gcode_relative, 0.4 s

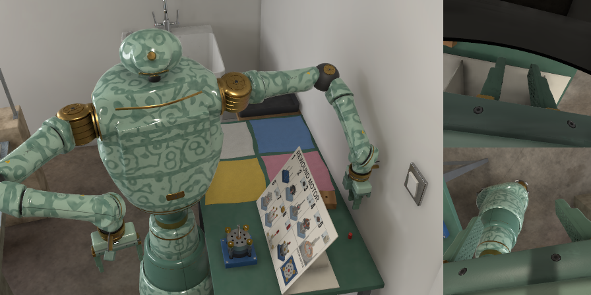R 354 -208 275, 0 1 -100, 1 -100 -1, 98. L 306 566 189, 0 2 -100, 98 -20 -1, 31. Base. Camera 1215 -180 1335, -74 23 -63, 32 95 -2

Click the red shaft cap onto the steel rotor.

T2 G91 G1 X0.6 Y5.2 Z-63.3 A2.4 B-0.7 C0.0 S30.9
